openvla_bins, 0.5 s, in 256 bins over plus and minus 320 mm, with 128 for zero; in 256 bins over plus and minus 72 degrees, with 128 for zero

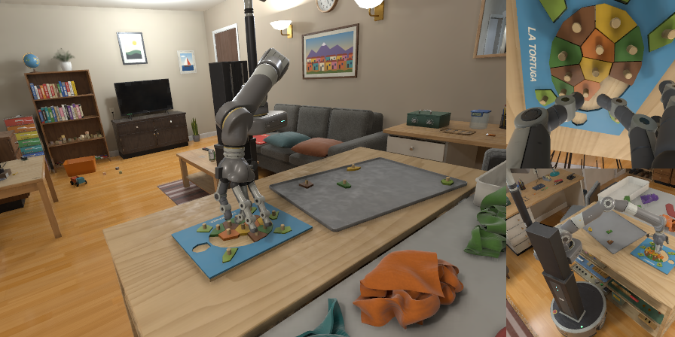R -59 138 857, -3 98 20, 74 15 -66, 19, tips 0 -22 175, 30 107 170, 0 20 178, -30 109 169. Base. Camera 476, -8 -94 -32

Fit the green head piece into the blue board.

178 112 143 135 152 129 31 128 128 128 128 133 124 128 128 128 128 131 125 128 128 128
